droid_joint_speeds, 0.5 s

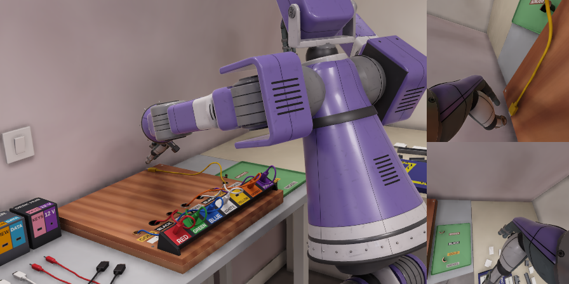R joints 135 27 -98 18 -87 105 -171, 562 -368 437, -44 18 -88, 83 -29 -47, 96, tips 15 -12 123, 21 106 124, 4 106 125, -13 107 122. L joints 92 12 -90 40 62 -25 -29, 750 97 87, 55 34 -76, -53 85 0, 14, tips 15 -26 125, 15 -68 126, 6 -43 74, -10 -40 66. Torso joints 490. Base. Camera -771 824 645, 80 -52 -29, -55 -83 -5

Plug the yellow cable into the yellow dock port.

[0.00, 0.00, 0.00, 0.00, 0.00, 0.00, 0.00, 0.00, 0.000, 0.000, 0.000, 0.000, 0.000, 0.000, 0.000, 0.000, 0.000, 0.000, 0.000, 0.000, -0.07, -0.08, 0.01, -0.14, -0.03, 0.07, 0.00, 0.85, 0.000, 0.000, 0.000, 0.000, 0.000, 0.000, 0.000, 0.000, 0.000, 0.000, 0.000, 0.000, 0.000, 0.000, 0.000, 0.000]
